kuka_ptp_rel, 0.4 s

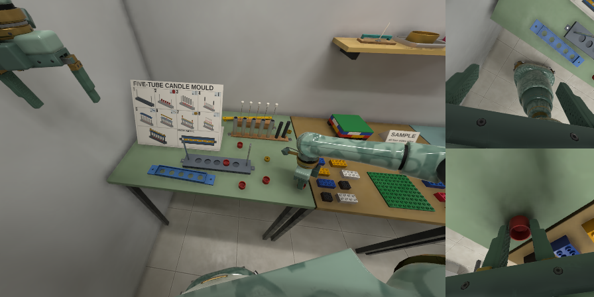R joints 64 66 -85 103 101 -99 29, 373 -401 824, -18 -16 -97, 66 -75 0, 29. L joints 123 41 -97 80 155 -131 87, 523 272 1201, 0 1 -100, 0 -100 -1, 110. Torso joints 343. Base. Camera 142 -16 1378, 66 -14 -74, -21 -98 0

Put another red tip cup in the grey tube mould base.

R: PTP_REL {A1 1.53, A2 0.93, A3 0.33, A4 1.65, A5 2.05, A6 -2.27, A7 1.25}
R: GRIP(24.7)
L: PTP_REL {A1 0.01, A2 0.05, A3 0.00, A4 0.05, A5 0.00, A6 0.00, A7 0.01}
